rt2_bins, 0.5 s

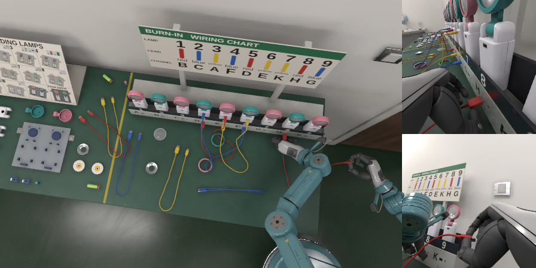R 569 100 146, 37 79 -49, 71 11 70, 0, tips 18 35 106, 19 54 108, 7 44 68. L 647 325 30, 56 2 -83, 1 -100 -1, 17, tips 17 -24 106, 17 -69 108, 6 -43 74. Base. Camera 287 637 1357, 24 3 -97, 15 -99 1

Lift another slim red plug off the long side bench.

0 128 128 128 128 128 128 255 128 128 128 128 128 128 128 128 128 121 129 125 126 127 127 210 128 128 128 128 128 128 128 128 129 128 128 128
